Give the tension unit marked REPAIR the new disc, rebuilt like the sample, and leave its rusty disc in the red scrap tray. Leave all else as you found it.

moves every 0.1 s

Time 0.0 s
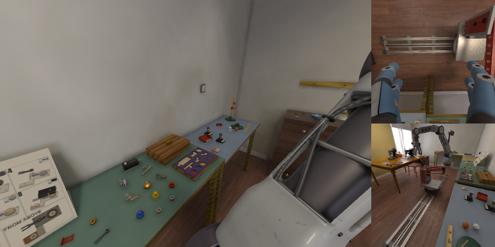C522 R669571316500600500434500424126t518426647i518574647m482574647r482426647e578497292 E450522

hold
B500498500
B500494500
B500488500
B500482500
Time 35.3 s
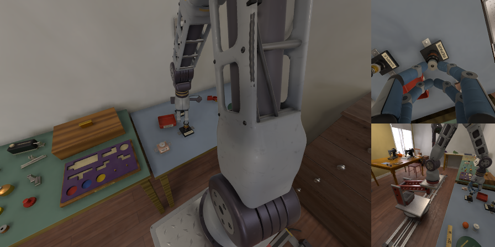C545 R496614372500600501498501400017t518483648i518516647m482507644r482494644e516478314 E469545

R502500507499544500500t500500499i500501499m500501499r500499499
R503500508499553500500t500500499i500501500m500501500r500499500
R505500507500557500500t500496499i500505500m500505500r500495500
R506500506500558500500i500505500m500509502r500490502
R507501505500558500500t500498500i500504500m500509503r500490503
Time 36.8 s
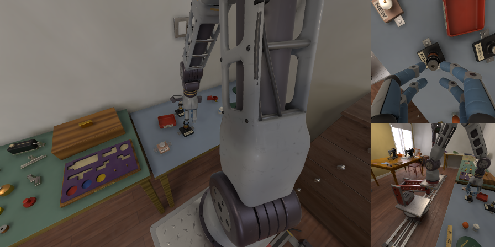C545 R506614372500600500503500600026t518479647i518521646m482520647r482480647e520478314 E469545

R497500491500557500500
R495500492500558500500
R495500494500558500500
R493500495500558500500
R492500496500558500500
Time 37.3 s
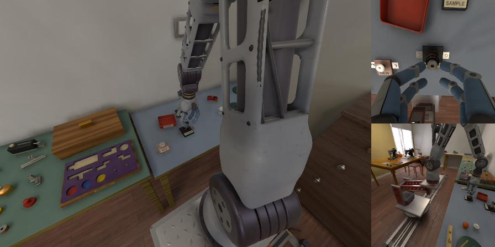C545 R503614368500600500590500543026t518479647i518521646m482520647r482480647e519477312 E469545

R491500498500558500500
R491500500500558501500
R491500502500558500500
R492500503500556500500t500502500i500499500m500498500r500502500
R494501504500549500500t500505500i500496500m500495500r500505500
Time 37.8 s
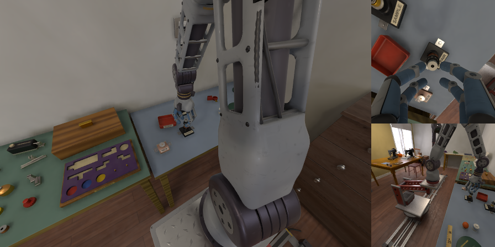C545 R498614368500600500581500441025t518479647i518521646m482520647r482480647e517477312 E469545

R496500504500539500500t500505500m500495500r500505500
R498500503500522500500t500503500i500496500m500495500r500505500
R500500500500505500500t500500499i500496500m500495500r500505500
R502500498500486500500t500499499i500496500
R504500496500469500500i500495500
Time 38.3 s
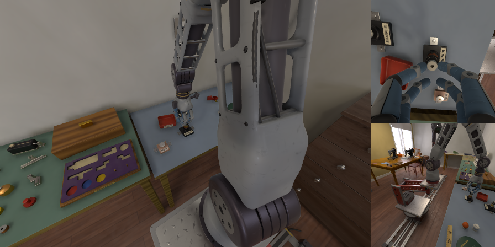C545 R498614369500600500562500421019t518481647i518516647m482513647r482487647e516477312 E469545

R506500496500455500500t500507498i500495498m500495497r500505497
R507500496500446500500t500512497i500490496m500489495r500511495
R508500498500443500500t500515495i500485493m500485493r500515493
R509500499500442500500t500512495m500489495r500511495
R509500501500441500500t500512496i500483493m500490496
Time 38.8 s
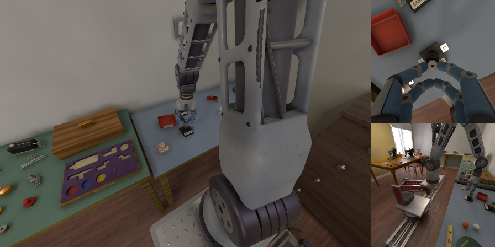C545 R501614368500600500600500507015t518484646i518515646m482506644r482494644e518477311 E469545

R509500503500441500500
R508500506500441500500
R506500507500441500500
R504500508500442500500
R502500509500442500500
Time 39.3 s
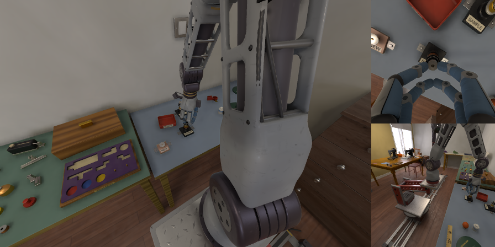C545 R505614371500600499539501592015t518484647i518515646m482506644r482494644e520477313 E469545

R500500509500441500500
R499500508500441500500
R497500508500442500500
R495500507500442500500
R493500506500441500500
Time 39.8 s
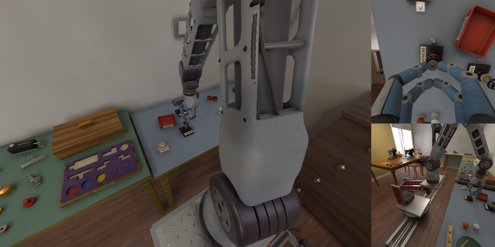C545 R504614375500600499435501576015t518484647i518515646m482506644r482494644e519479316 E469545

R492500505500441500500
R492500503500442500500
R491500500500442500500
R491500498500441500500
R492500497500441500500
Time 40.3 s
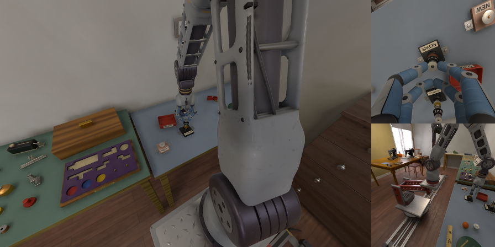C545 R500614377500600500403500476015t518484647i518515646m482506644r482494644e517479317 E469545

R493499495500442500500
R493499493500442500500
R495499492500441500500
R497499491500443500500
R499499492500451500500
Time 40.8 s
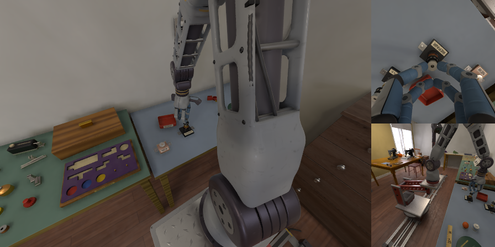C545 R497613373500600500477500403015t518484647i518515646m482506644r482494644e516478314 E469545

R500499494500462500500
R500499496500478500500
hold
hold
hold
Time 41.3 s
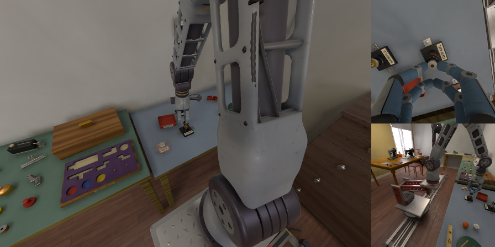C545 R496613371500600500513500401015t518484647i518515646m482506644r482494644e516478313 E469545

R500498500
R500496500
R500494500
R501492500
R502490502500504500500
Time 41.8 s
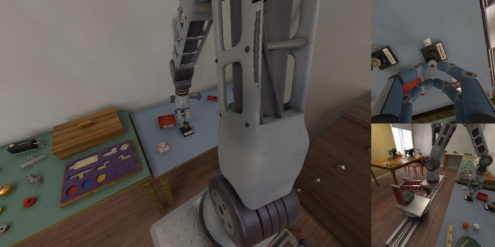C545 R497611371500600500513500401015t518484647i518515646m482506644r482494644e517477311 E469545

R504488506500508500500
R510489514500513500500
R516491521500517500500
R519495524500518500500
R520497525500518500500
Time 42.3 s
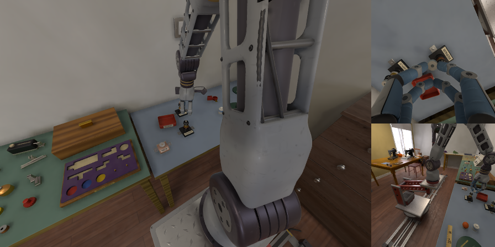C545 R503606380500600500488500401015t518484647i518515646m482506644r482494644e520477313 E469545

R519501525500518500500
R519504525500518500500
R518510523500518500500
R516516520500518499500
R511523515500518499500
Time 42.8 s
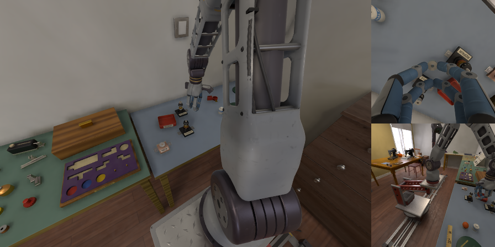C545 R513610392500600500455500411015t518484647i518515646m482506644r482494644e523482323 E469545

R507527511501518500500
R504529506501518500500
R502528501500518500500
R500526500500518500500
R500522500500519500500
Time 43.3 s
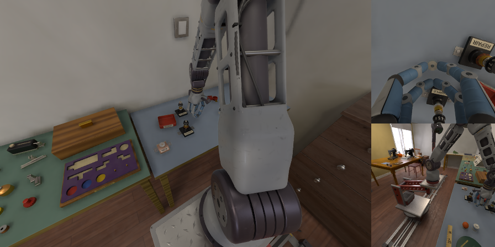C545 R515625395500600500427500431015t518484647i518515646m482506644r482494644e523490334 E469545

R500518500500519500500
R500514500500517500500
R500510500501510500500
R500506500
R500503500
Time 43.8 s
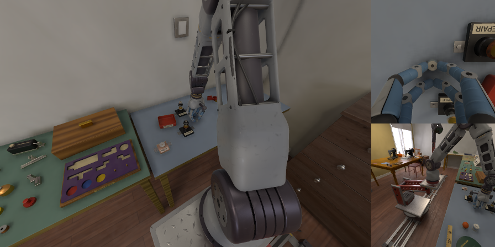C545 R515632395500600500413500451015t518484647i518515646m482506644r482494644e522493338 E469545

hold
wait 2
R500500500
R500501500
R500503500
R500503500
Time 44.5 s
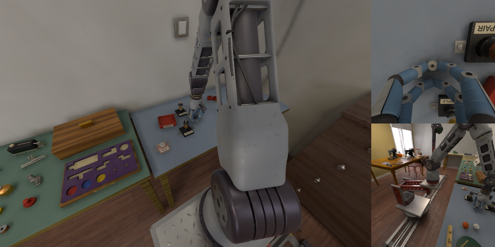C545 R515633395500600500413500450015t518484647i518515646m482506644r482494644e522494339 E469545

R500503500
R500503500
R500500500
hold
hold
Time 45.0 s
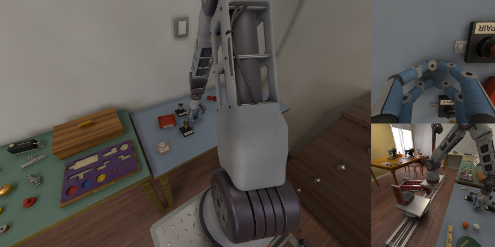C545 R515633395500600500413500450015t518484647i518515646m482506644r482494644e522494339 E469545

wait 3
Ri501485493m500491496
Rt500506498i500492497m500496498r500504498
Rt500499500i500499500m500500501r500500501
Ri500501500m500501500r500499500
Rt500499500
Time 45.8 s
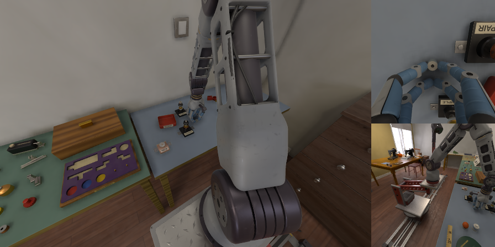C545 R515633395500600500413500450018t518482647i518516647m482507645r482493645e522494339 E469545

Ri500501500m500501499r500499499
Rt500499500i500501500m500502500r500499500
Rt500495500i500505500m500506501r500494501
Rt500491500i500509500m500513502r500487502
Rt500494500i500506500m500513502r500487502
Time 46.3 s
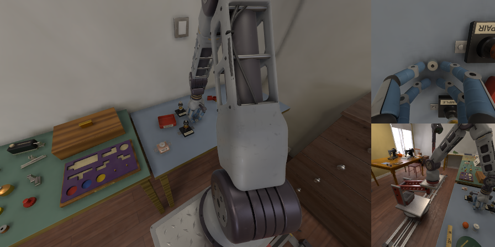C545 R515633395500600500413500450031t518476647i518523647m482515646r482485645e522494339 E469545

Rt500499499m500510501r500490501
Rm500506501r500494501
hold
hold
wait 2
R500496500t500498500i500502500m500503500r500497500
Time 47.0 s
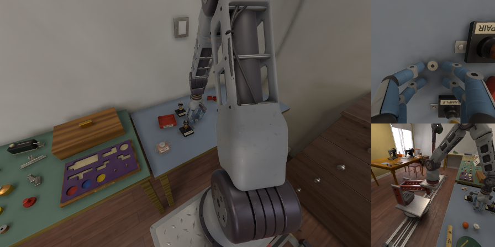C545 R515633395500600500413500450032t518476646i518524647m482523647r482477647e522494339 E469545

R500491500t500497500
R500486500
R500482500
R500477500
R499471500
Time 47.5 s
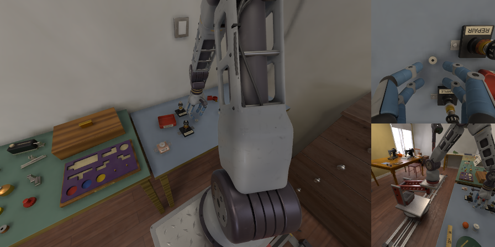C545 R515623395500600500413500450037t518473646i518526647m482526647r482474647e523490334 E469545

R498465498
R495462494
R486465483
R476473472499500500500
R470488466
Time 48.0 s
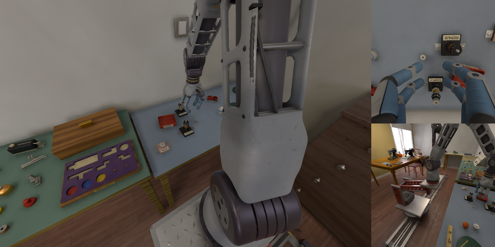C545 R507606386500600500413500450037t518473646i518526647m482526647r482474647e522480319 E469545

R470501465
R477510473
R487515484
R495518493
R499517498
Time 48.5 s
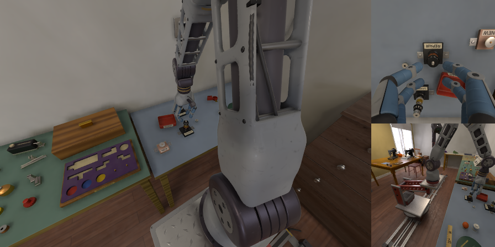C545 R499613376500600500413500450037t518473646i518526647m482526647r482474647e517479315 E469545

R499515501
R500512500t500501500i500498500m500498500r500502500
R500508500t500505500i500494500m500494500r500505500
R500505500t500508500i500491500m500491500r500508500
R500503500t500510500i500494500m500494500r500510500
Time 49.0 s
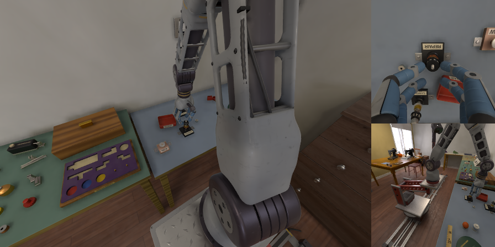C545 R499618376500600500413500450025t518479646i518520647m482520647r482479647e516481319 E469545

Rt500504500i500494500m500494500r500505500
Rt500499500i500499500m500495500r500505500
Rt500503499i500493498m500495499r500503499
Rt500506498i500490496m500493497r500507497
R500498500t500507498
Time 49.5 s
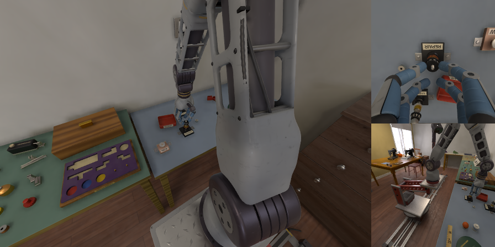C545 R499618376500600500413500450021t518481647i518518647m482512645r482488645e516481319 E469545

R500496500t500508498i500490497m500495498r500505498
R500492500i500491498
R500490500
R500486500
R501484500t500506498i500491497m500501500r500499500
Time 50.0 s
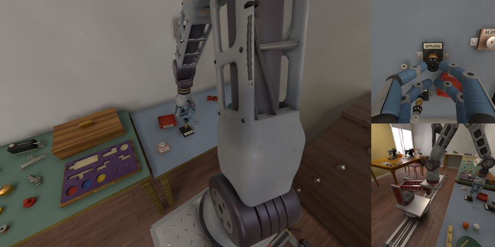C545 R499612376500600500413500450021t518482647i518518647m482509644r482491644e517479316 E469545

R505483500t500504498i500493497m500503501r500497501
R513484500
R527488498i500494498
R540493497
R545500496
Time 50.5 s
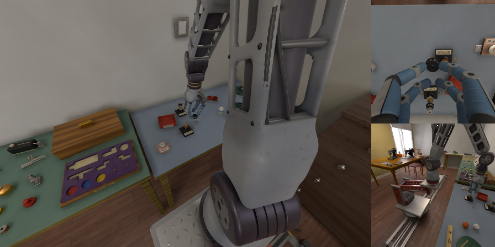C545 R512606375500600500413500450021t518481646i518518647m482511645r482488645e523476310 E469545

R544507497
R536517498
R526525498
R515530499
R507531499
